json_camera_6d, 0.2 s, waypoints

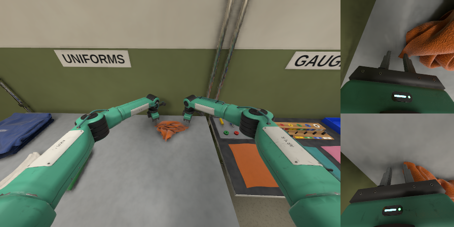R 136 75 876, 2 74 68, -39 63 -68, 33. L -123 68 884, -3 74 67, 43 62 -66, 35. Base. Head 0 40. Camera 1442, 0 -76 -65
{"right": {"position": [0.136, 0.075, 0.876], "rotation": [0.922, 0.249, -0.295, -0.386, 0.628, -0.675], "gripper": 0.033}, "left": {"position": [-0.123, 0.068, 0.884], "rotation": [0.904, -0.269, 0.332, 0.426, 0.619, -0.660], "gripper": 0.035}, "base": [0.000, 0.000, 0.000], "head": [0.001, 0.697]}

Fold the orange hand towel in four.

{"right": {"position": [0.138, 0.072, 0.881], "rotation": [0.922, 0.249, -0.295, -0.386, 0.628, -0.676], "gripper": 0.033}, "left": {"position": [-0.127, 0.064, 0.889], "rotation": [0.904, -0.269, 0.334, 0.427, 0.623, -0.655], "gripper": 0.035}, "base": [-0.001, 0.000, 0.000], "head": [-0.004, 0.697]}
